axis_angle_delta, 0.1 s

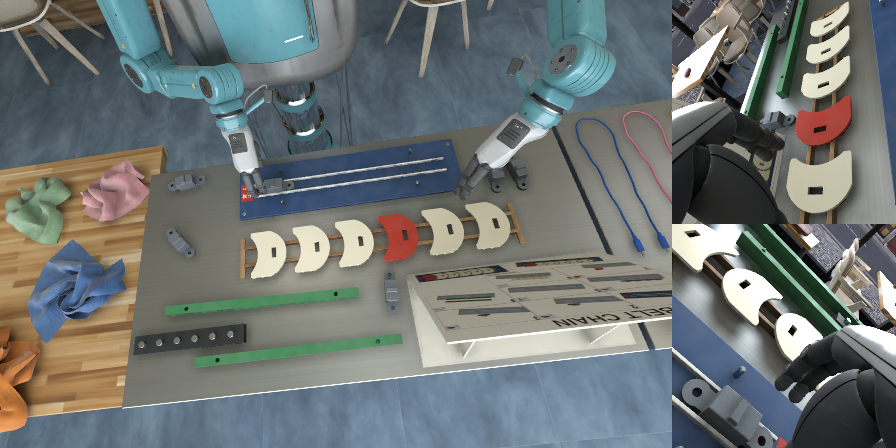R 334 -88 71, 0 0 -100, 100 1 0, 58, tips 15 10 124, 21 83 125, 4 83 125. L 452 384 153, 0 0 -100, -59 81 -1, 96, tips 15 12 123, 21 -106 124, 4 -106 125. Base. Camera 755 119 736, -38 -5 -93, 11 99 -10

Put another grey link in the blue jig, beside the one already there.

right position: -1.3 -5.5 0.6; rotation: -0.03 0.02 1.00 2.1; thumb: 0.0 0.1 0.0; index: 0.0 0.0 0.0; middle: 0.0 0.0 0.0
left position: 0.0 0.0 0.0
